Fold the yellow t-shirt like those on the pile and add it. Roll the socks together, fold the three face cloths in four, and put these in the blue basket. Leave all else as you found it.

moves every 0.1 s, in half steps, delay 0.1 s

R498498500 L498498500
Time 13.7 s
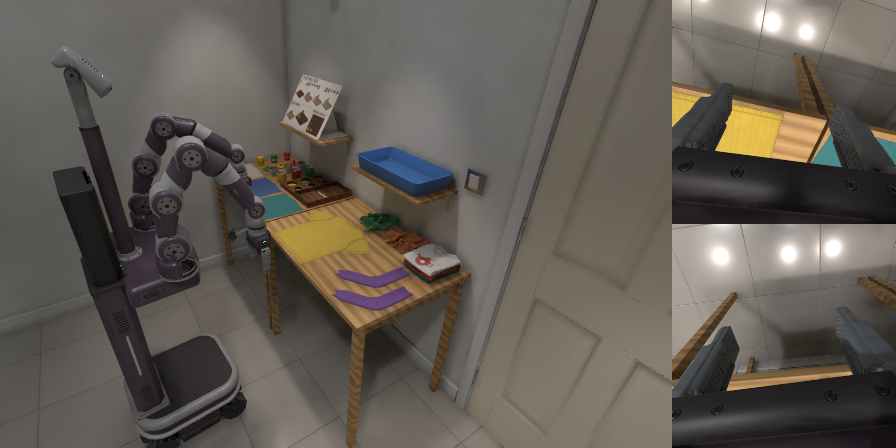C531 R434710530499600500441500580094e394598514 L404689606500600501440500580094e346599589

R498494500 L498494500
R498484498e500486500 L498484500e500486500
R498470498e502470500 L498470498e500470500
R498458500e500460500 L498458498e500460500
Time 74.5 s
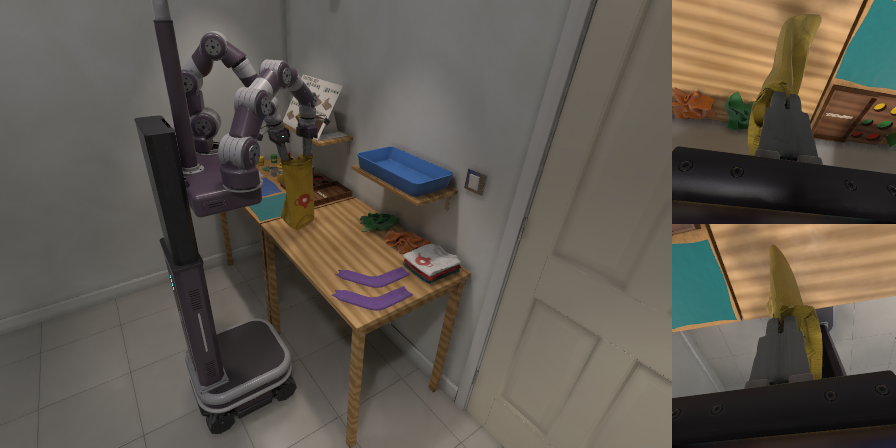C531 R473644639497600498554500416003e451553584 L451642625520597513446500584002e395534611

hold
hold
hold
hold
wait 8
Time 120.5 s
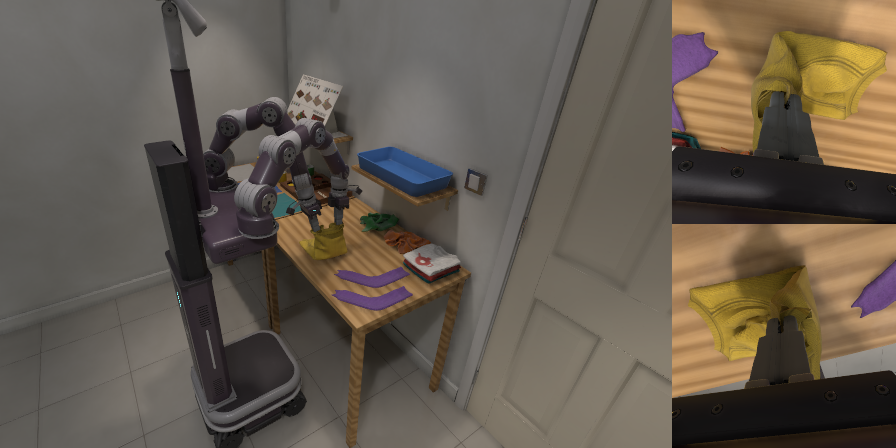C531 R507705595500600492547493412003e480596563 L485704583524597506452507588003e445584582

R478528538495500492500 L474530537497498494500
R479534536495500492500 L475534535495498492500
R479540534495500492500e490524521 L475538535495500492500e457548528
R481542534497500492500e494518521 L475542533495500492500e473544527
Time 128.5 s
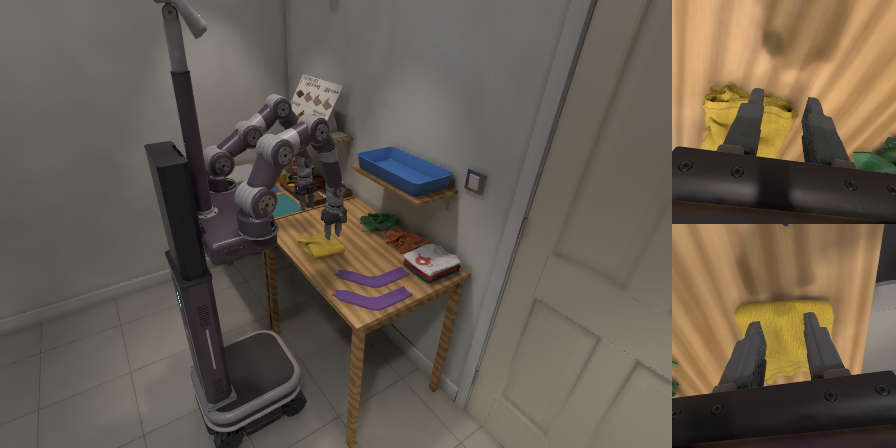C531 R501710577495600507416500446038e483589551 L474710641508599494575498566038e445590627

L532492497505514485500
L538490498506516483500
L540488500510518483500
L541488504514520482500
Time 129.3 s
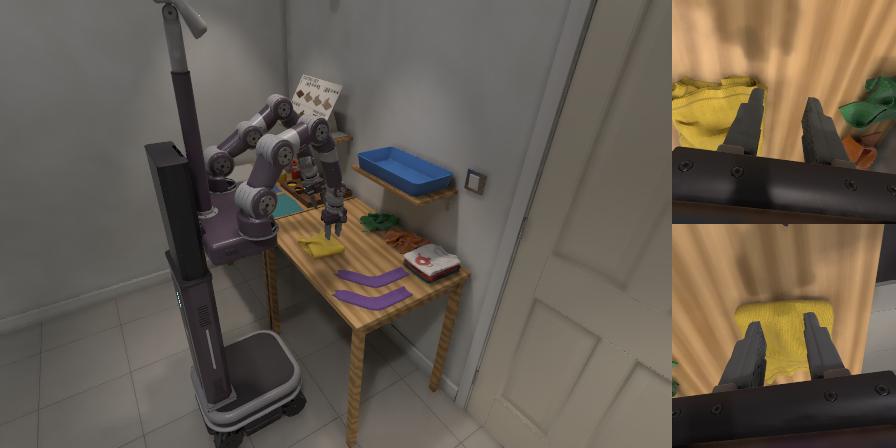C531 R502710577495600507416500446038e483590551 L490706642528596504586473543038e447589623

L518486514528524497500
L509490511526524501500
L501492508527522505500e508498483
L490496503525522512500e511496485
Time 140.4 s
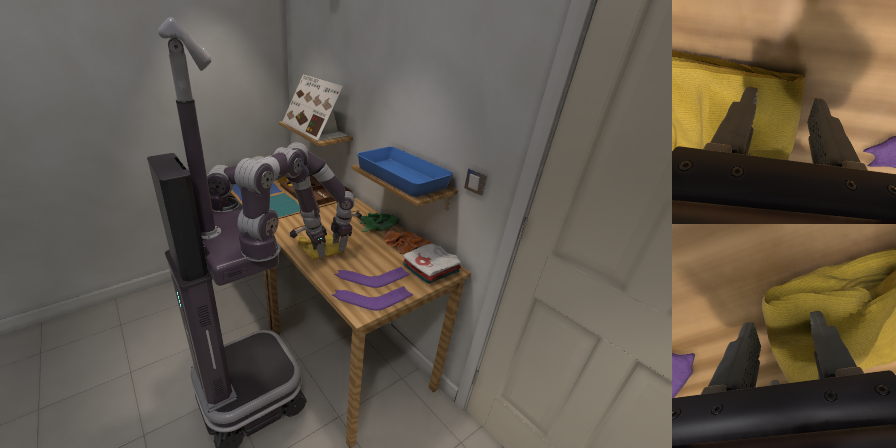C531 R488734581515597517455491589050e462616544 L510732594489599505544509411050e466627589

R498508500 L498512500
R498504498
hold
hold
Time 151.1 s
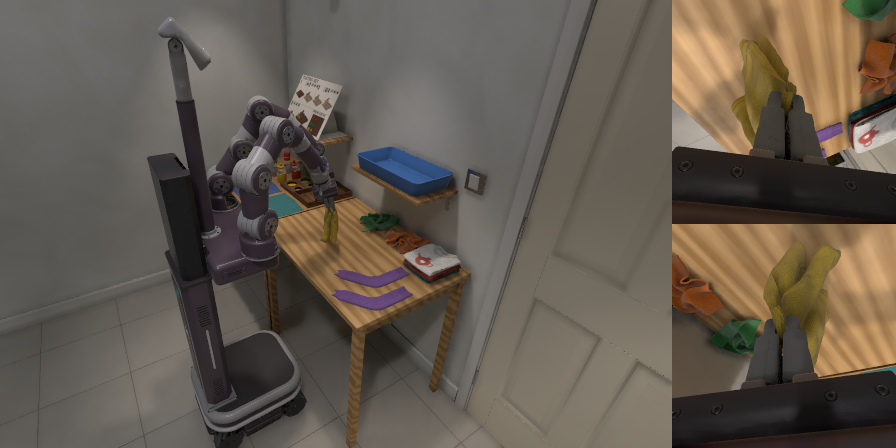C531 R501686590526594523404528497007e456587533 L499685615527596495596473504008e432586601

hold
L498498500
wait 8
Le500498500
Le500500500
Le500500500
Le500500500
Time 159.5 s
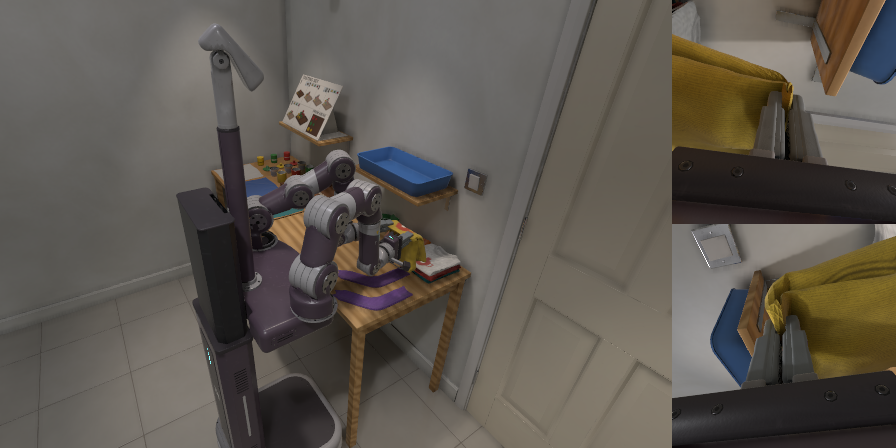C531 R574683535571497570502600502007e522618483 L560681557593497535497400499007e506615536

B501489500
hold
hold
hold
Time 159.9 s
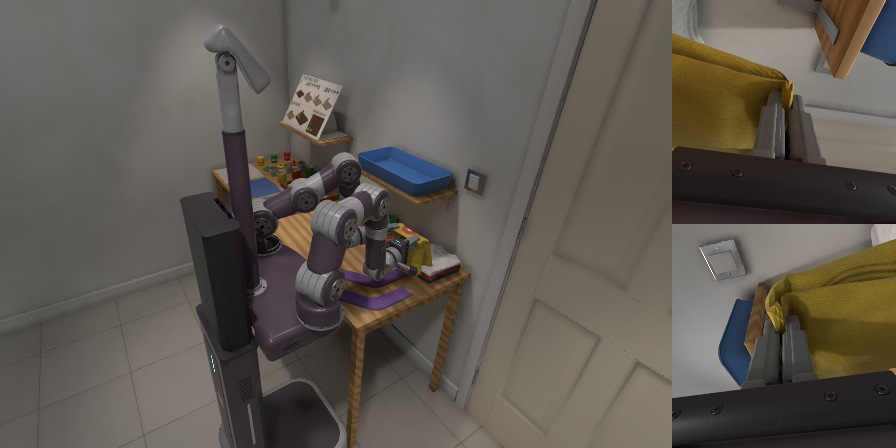C531 R577683531571497571502600502007e525618478 L564681552593497535497400499007e510615532

hold
R500498496
R500498498500500500500
R498498500
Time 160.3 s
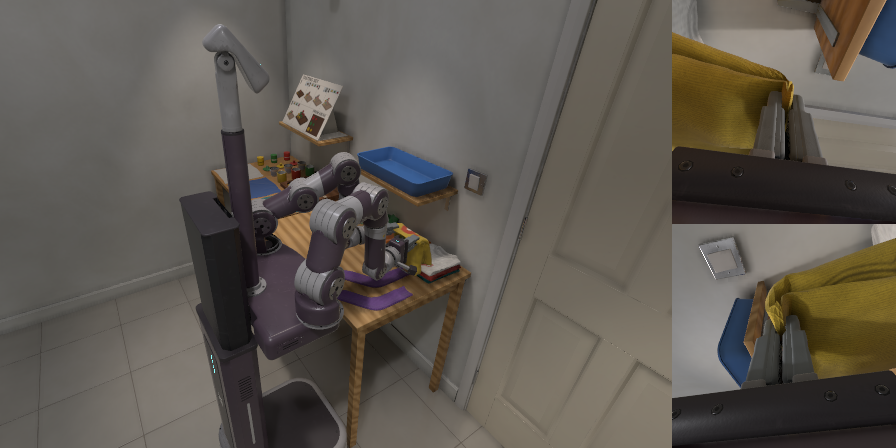C531 R577683531571497570502600502007e525618478 L564681552593497535497400499007e510615532

hold
hold
hold
hold
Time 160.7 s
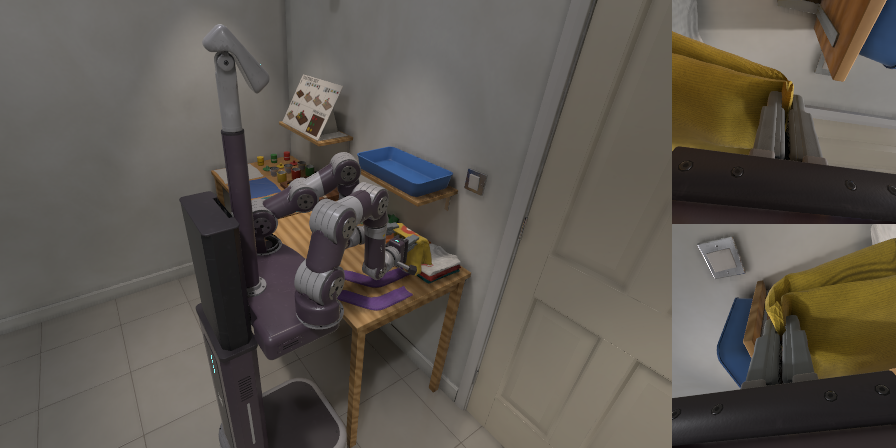C531 R577683531571497571502600502007e525617478 L564681552593497535497400499007e510615532

hold
hold
hold
hold
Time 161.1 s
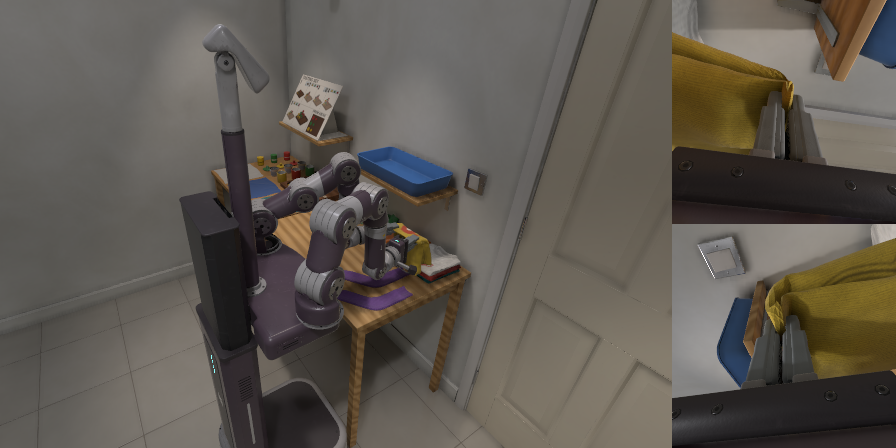C531 R577683531571497571502600502007e525617478 L564681552593497535497400499007e510615532

hold
R506498503502500498500 L504498504
R515500509 L513500509502500498500
R526502516504500496500 L526502516503500494500
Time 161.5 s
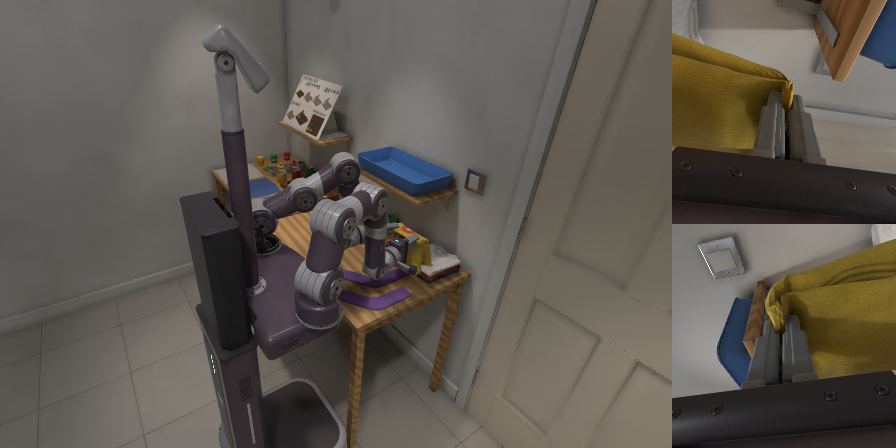C531 R577683532571497571503600502007e526618478 L564681553593497535497400499007e510615532

R534500523507502493500 L536502522503500492500
R541500526507502493500 L541502524503500492500
R541500526506500495500 L541500524503500494500
R539498524506500495500 L539498524501500494500
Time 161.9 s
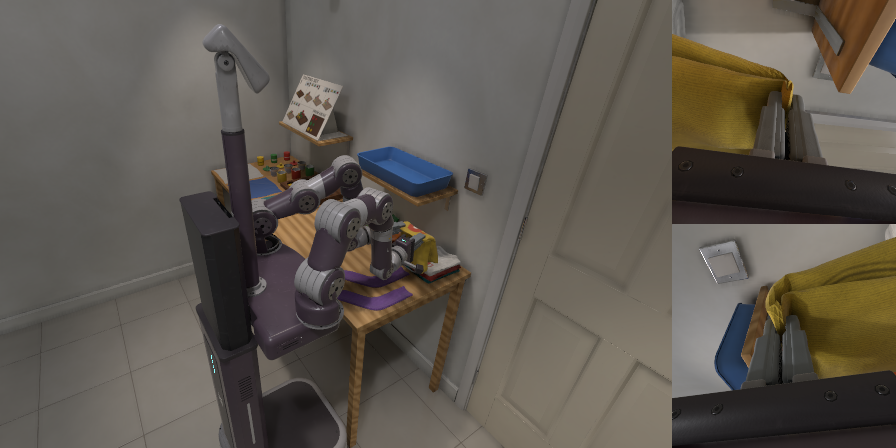C531 R585683537571491570506600506007e530623480 L572682557593491535492400497007e511620535

R539498524 L539498524502502496500
R539498526502500498500 L541500526
R539500526 L541498526500500498500
R541498526 L539500524
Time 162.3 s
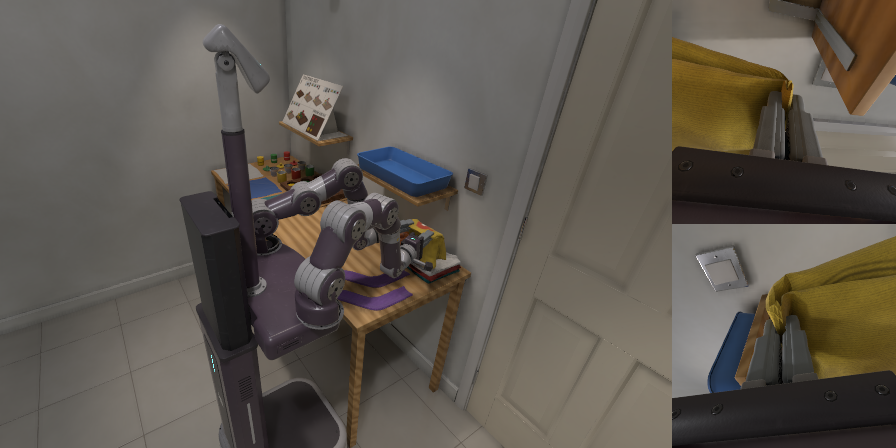C531 R594684543571488570509599508007e534628482 L581682563593488535489401496007e512623538

R541496526 L539498524
R539498526 L541498526
R539498526 L541498526
R541498526 L539500526
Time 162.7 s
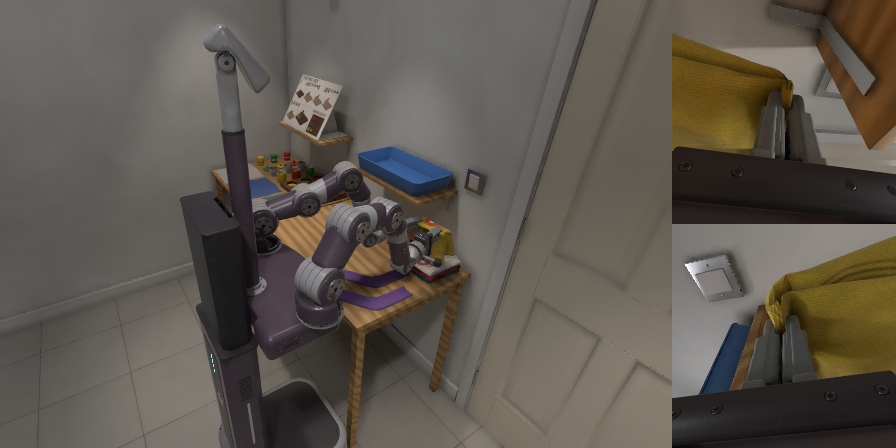C531 R603684549571488570509599508007e538632483 L591683569593487535488401496007e512626540

R541496524 L539498526
R539496524 L541498524
R539496526 L541498524
R541498526 L539498526
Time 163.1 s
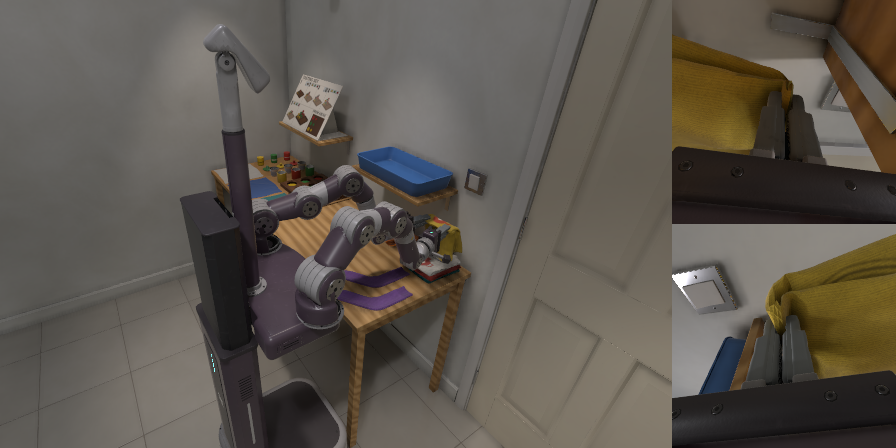C531 R613684554571488570509599509007e541636485 L600683575593487535488401496007e513631542

R541498524 L539498526
R539496524 L539498526
R537496524 L537498524
R528498519 L528496519
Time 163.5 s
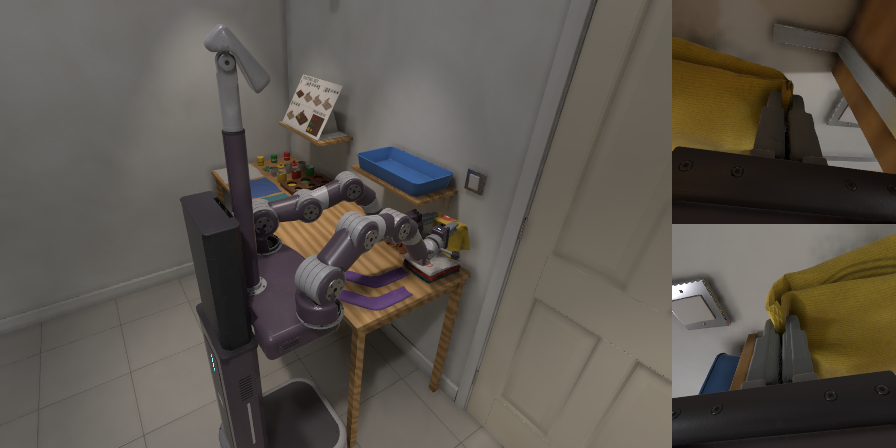C531 R622684560571488570509599509007e545642486 L609683581593488535488401496007e514637544

R517496510 L517496512
R506496503 L507496505
R500496500
hold
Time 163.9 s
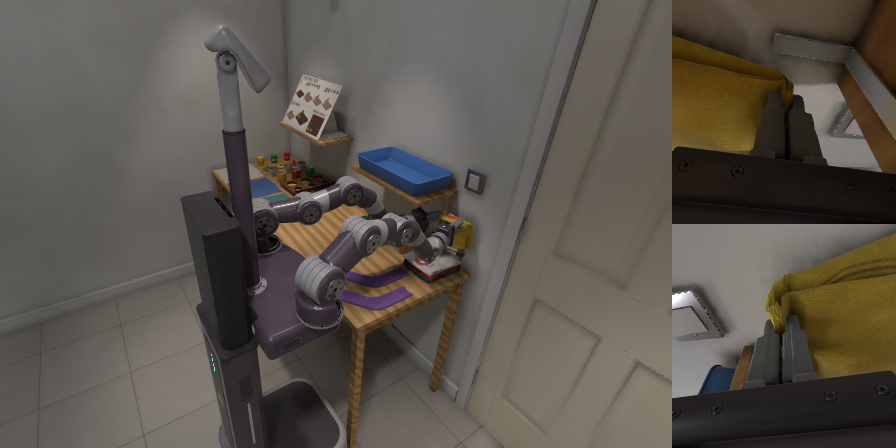C531 R627684563571488570509599508007e547646487 L614683584593488535489401496007e514642545

hold
hold
hold
hold
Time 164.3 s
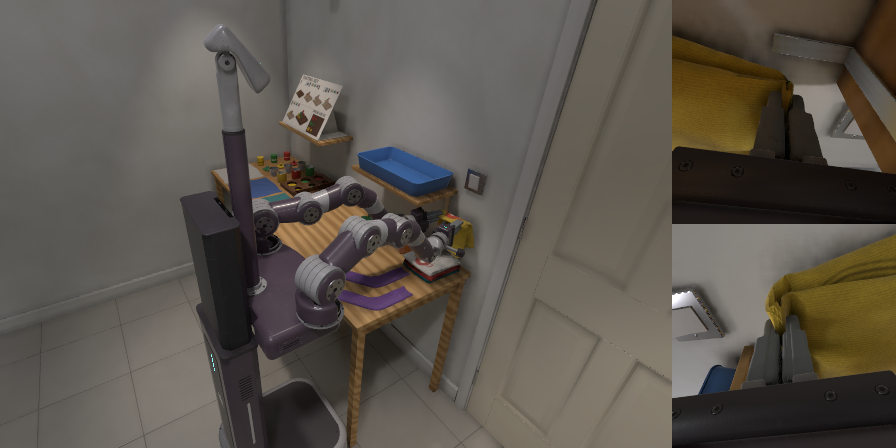C531 R627684563571488570509599508007e547646487 L614683584593488535489401496007e514642545

hold
hold
hold
hold
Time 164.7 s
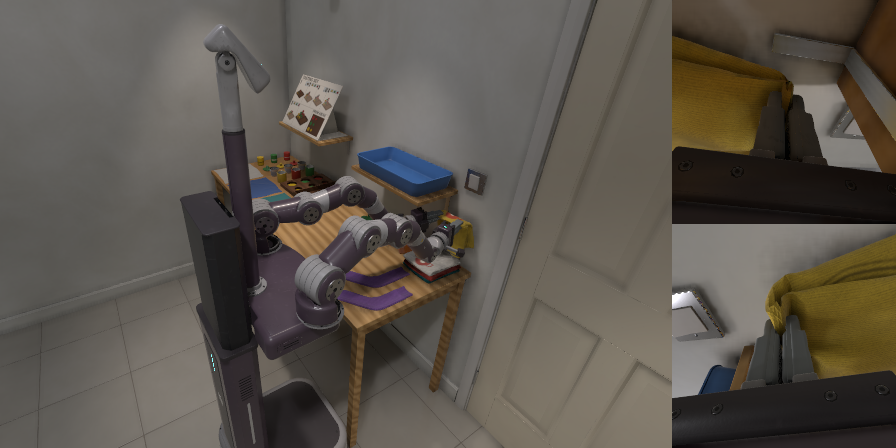C531 R627684563571488570509599508007e547646487 L614683584593488535489401496007e514642545

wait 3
R498504498500500502500 L496504498500500502500
R496512498498500502500 L494514499498500504500
R492524499496500504500 L492524497497500506500
R487532495495500507500 L487532493497500508500
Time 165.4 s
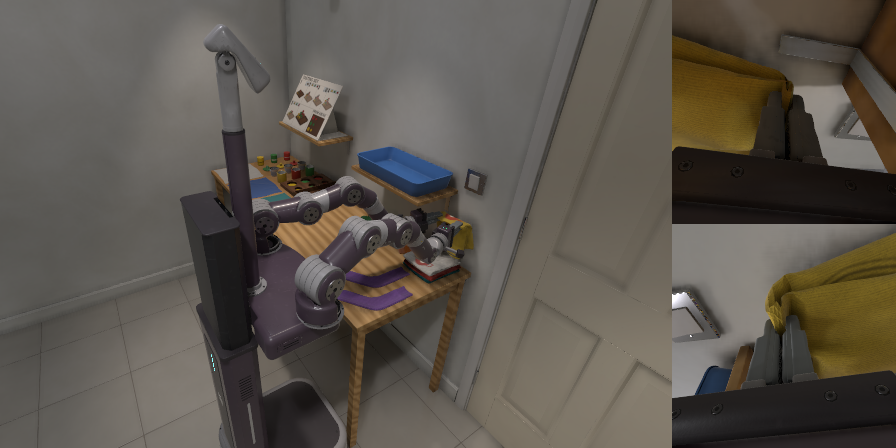C531 R627686563571490570507599507007e547647487 L614685584593491535491400497007e514642545

R485534491493500507500 L483532492497500508500
R481530490495500507500 L481530488497500506500
R477530486495500507500 L477530486497500506500
R476528484494500505500 L474528484499500508500
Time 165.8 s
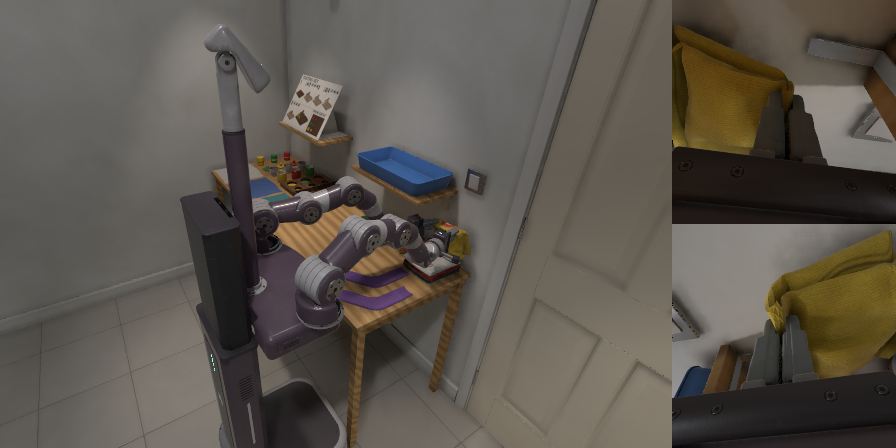C531 R623694562571497570502600503007e546647487 L610693582594497535497400499007e515642545

R474528482494500505500 L472524483499500508500
R472524481495500507500 L470526481497500508500
R470526481493500507500 L470526481497500508500
R470526481493500507500 L472526481497502508500
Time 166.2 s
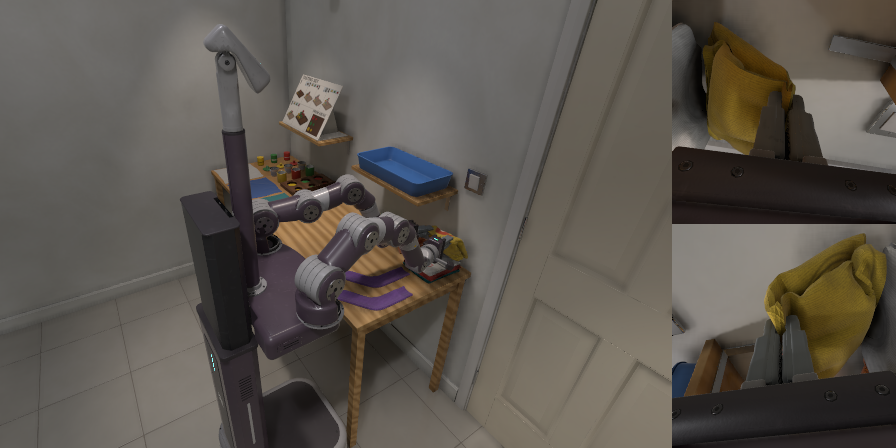C531 R617700558571504570497600498007e544645487 L604699578594504535504400501007e515640544

R472528481493502507500 L472526481497502508500
R474528482493502507500 L472526483497500510500
R474526484493500509500 L474528482495500513500
R472530485491500509500 L474528482495500513500
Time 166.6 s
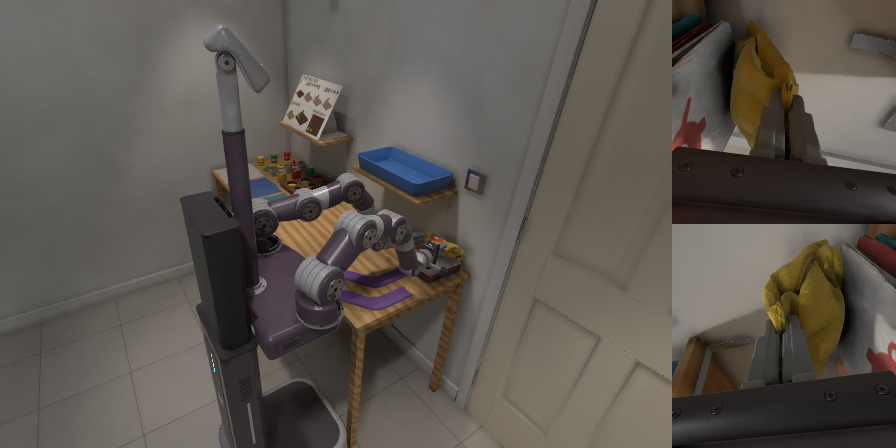C531 R612707554571512569492599492007e542643486 L598706574593512535511401504007e515638543

R472528485491500509500 L472528483495500513500
R474528482491500511500 L472528483495500513500
R474528482489500511500 L472526483495500513500
R474528482489500511500 L472526483495500515500
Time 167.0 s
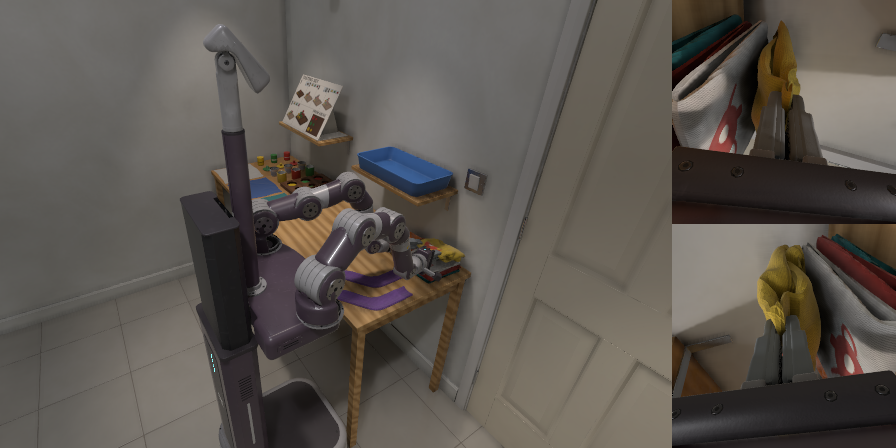C531 R606714551570522568484598485007e541641486 L593712571592522534520402507007e515636542

R472528483491500511500 L472528483495500515500
R472526485491500509500 L474528484495500513500
R481518488493500507500 L479520488495500511500
R487512491494500505500 L485510491497500506500
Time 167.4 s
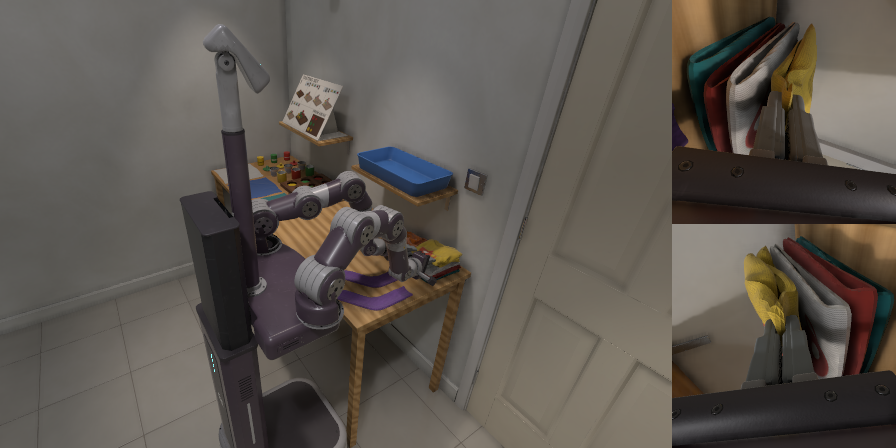C531 R600720547568531566477595478007e539640486 L587719567589532533530405511007e515635541

R493506495 L491504495498500504500
hold
hold
hold
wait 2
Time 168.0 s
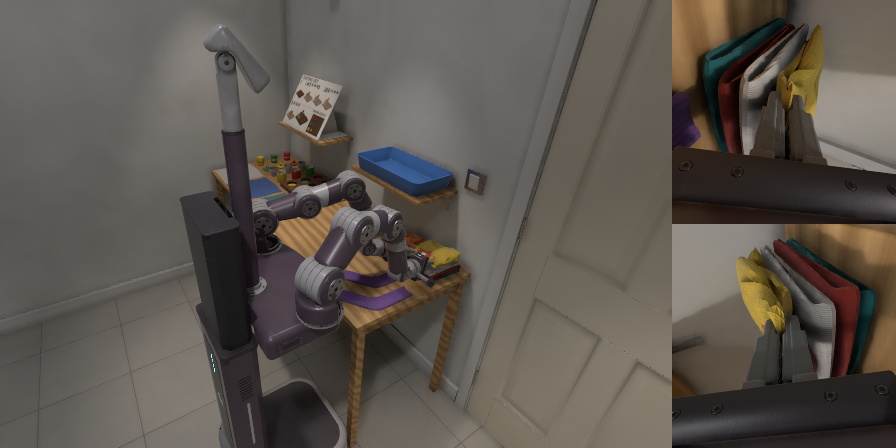C531 R599721546568533566476594477007e539639486 L586720567588534533532406512007e515635541

R496498498 L498500498
R494500497 L496500496
R491502493498498502500 L491502495
R489502491 L489502493
R489502491 L487504491
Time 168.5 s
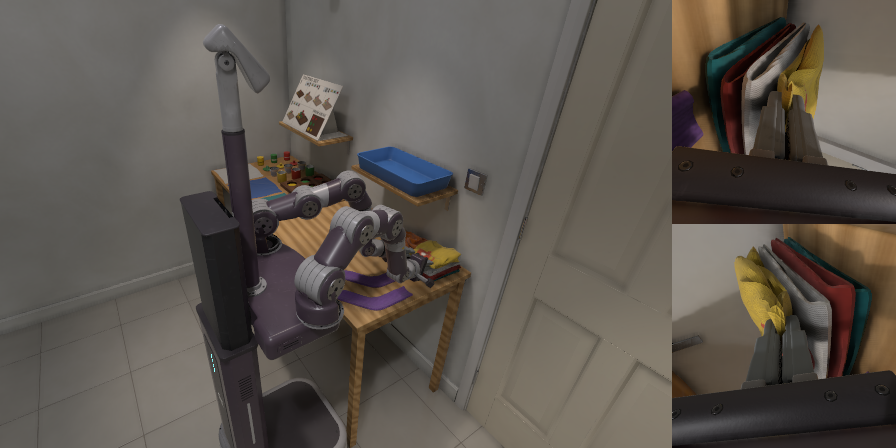C531 R598721546567534566476594476007e539639486 L585720566588534533532406512007e515635540

R489504493 L487504493
R491504495 L489504495
R493502495 L493504495
L496500496
